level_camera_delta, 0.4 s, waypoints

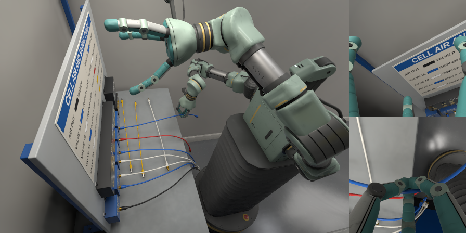R 104 771 720, -20 98 5, 95 20 -24, 0, tips 0 -4 145, 5 4 146, -5 4 147. L -89 196 353, -96 17 -20, -20 0 98, 142, tips 0 82 147, 71 -41 147, -71 -41 147. Base. Camera 1732, 6 74 67, 100 -8 0

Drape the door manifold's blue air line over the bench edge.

R531568503499496478559t500535470i461476452m540475450 L500500500500500500500
